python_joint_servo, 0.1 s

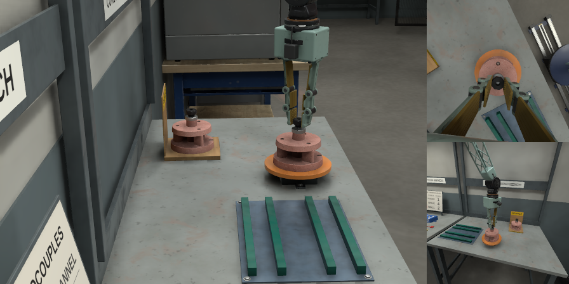R joints 33 46 98 -1 36 -85, 715 -442 176, 0 -1 -100, -79 61 0, 30. Torso joints 280. Base. Camera 943 1118 683, 0 -94 -35, -100 0 -2
arm.servo_j([0.570, 0.811, 1.704, -0.013, 0.622, -1.477])
arm.gripper.move(0.030)
torso.move(0.280)
base.move(0.000, 0.000, 0.000)

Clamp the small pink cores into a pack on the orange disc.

arm.servo_j([0.573, 0.809, 1.714, -0.002, 0.609, -1.140])
arm.gripper.move(0.020)
